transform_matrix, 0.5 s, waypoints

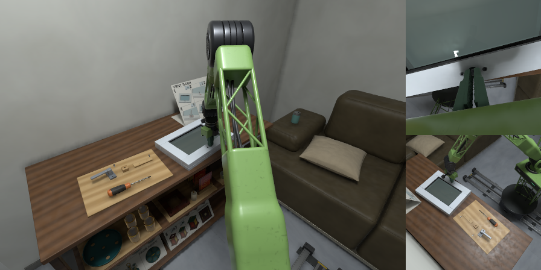R 836 -268 45, 0 0 -100, 37 -93 0, 6. Camera 20 158 738, 75 -35 -56, -42 -91 0
matrix: 0.929 0.370 0.000 0.836 0.370 -0.929 -0.003 -0.268 -0.001 0.003 -1.000 0.045; gripper: 0.006

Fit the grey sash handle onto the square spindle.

matrix: 0.928 0.372 0.000 0.837 0.372 -0.928 -0.004 -0.268 -0.001 0.003 -1.000 0.045; gripper: 0.034
